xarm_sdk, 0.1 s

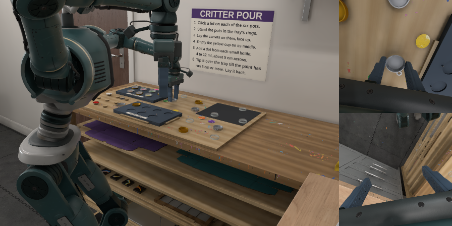R 325 -261 302, 0 0 -100, 0 100 0, 110. L 400 440 57, 0 0 -100, -64 -77 0, 40. Base. Camera 300 -1020 500, 5 94 -34, 100 -5 2
right.set_servo_cartesian([324.7, -260.6, 302.0, 180.0, 0.0, 180.0])
right.set_gripper_position(850)
left.set_servo_cartesian([400.4, 439.9, 56.9, 179.8, 0.0, -39.5])
left.set_gripper_position(307)
base.move(0.0, 0.0, 0.0)

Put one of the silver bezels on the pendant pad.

right.set_servo_cartesian([324.6, -260.7, 302.0, 180.0, 0.0, 180.0])
left.set_servo_cartesian([374.9, 426.2, 59.8, 179.9, -0.2, -63.7])
left.set_gripper_position(277)
base.move(-0.2, -0.1, 0.0)
